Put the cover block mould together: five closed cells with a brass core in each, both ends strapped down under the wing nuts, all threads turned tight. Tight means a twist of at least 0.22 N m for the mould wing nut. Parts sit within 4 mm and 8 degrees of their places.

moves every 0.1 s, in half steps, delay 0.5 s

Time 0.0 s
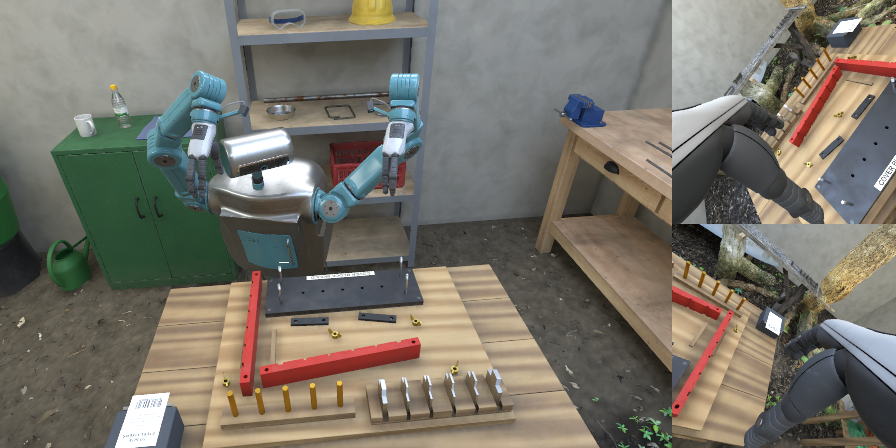C533 R420616489500600500480500402096t515488623i521606624m504606625e376615538 L531621494500600500520500598096t515512623i521394624m504394625e548626563

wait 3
R500502500e493496499 L500502500e506496504
Re490492498 Le509494507
Re488490498 Le509492507
R499502498e488488497 Le512492508
Re486486497 Le513488510
Re484484498 L499502498e515488511
Re484482498 Le515486511
Re484482498 Le516484513
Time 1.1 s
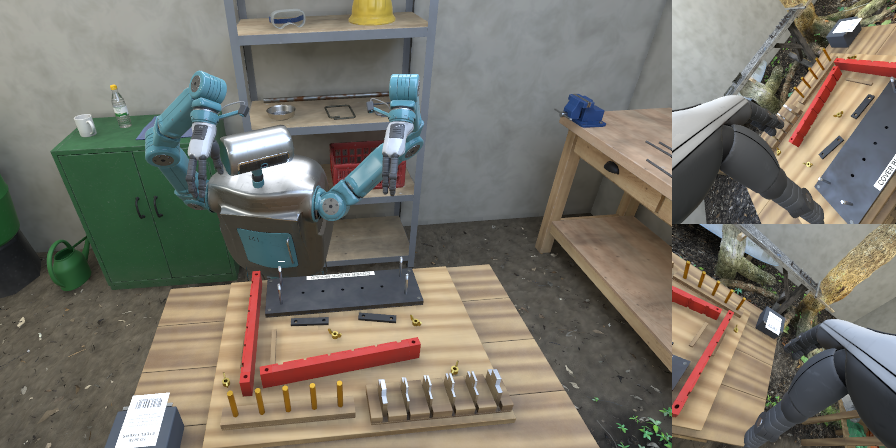C533 R420616489500600500480500402096t515488623i521606624m504606625e374614537 L531621494500600500520500598096t515512623i521394624m504394625e549625563

R499502498e482480499 Le518484512
Re483478501 Le521482513
Re483476501 Le521480513
Re483476501 Le519480514
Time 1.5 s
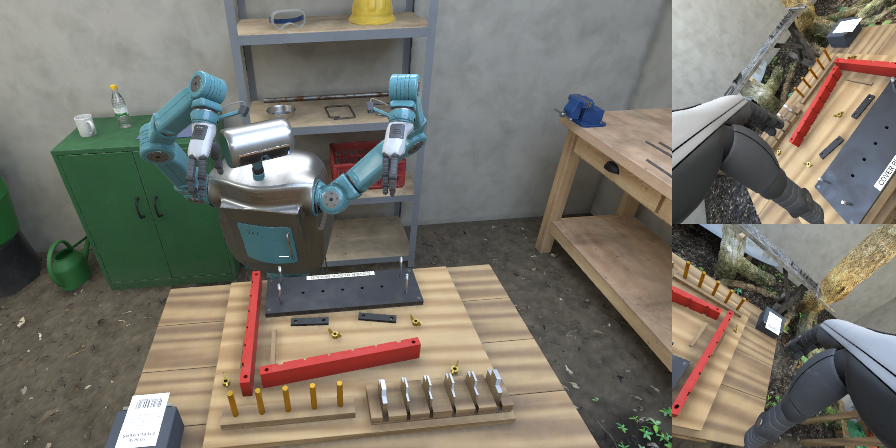C533 R420617489500600500480500402096t515488623i521606624m504606625e371610537 L531621494500600500520500598096t515512623i521394624m504394625e552622566

Re486476502 Le518480512
Re486476502 Le518480512
Re486474502 Le520480511
Re486474504 Le520480511
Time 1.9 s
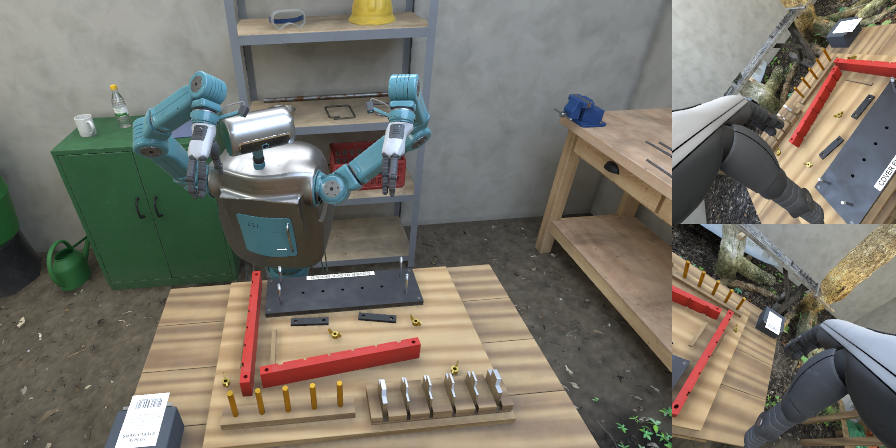C533 R420617488500600500480500402096t515488623i521606624m504606625e368607537 L531621494500600500520500598096t515512623i521394624m504394625e555620568

Re488474503 Le517480510
Re488476503 Le516480508
Re491474504 L502500499e516480508
Re491474504 Le515478509
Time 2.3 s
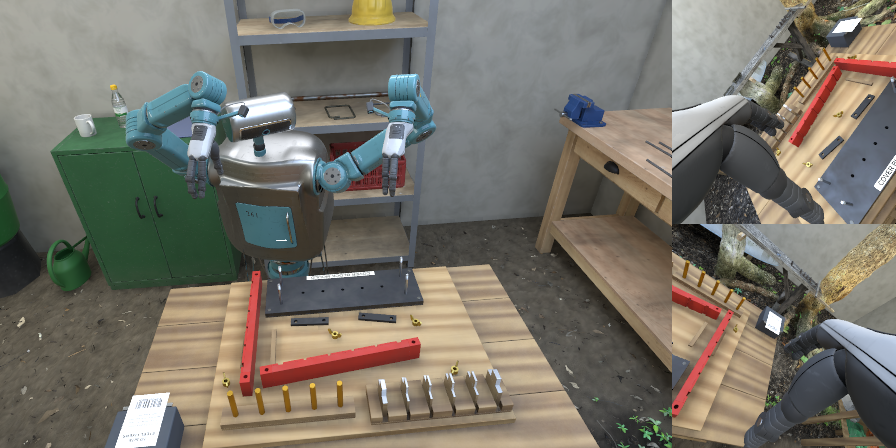C533 R420617488500600500480500402096t515488623i521606624m504606625e365602538 L531621494500600500520500598096t515512623i521394624m504394625e559615571

Re491474504 Le515478509
R500500500e491474504 Le514478507
Re493474503 Le514478507
Re493474503 Le512476508
